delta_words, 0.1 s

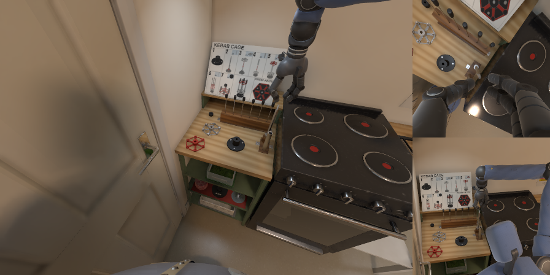R 330 366 605, 10 99 9, 98 -12 18, 25, tips 0 -25 176, 15 23 178, -15 23 178. Base. Camera 655, 0 71 70, 100 0 0

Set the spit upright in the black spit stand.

R left 1 down 12 near 1 open 1t500500500i500500500m500500500 B500500500
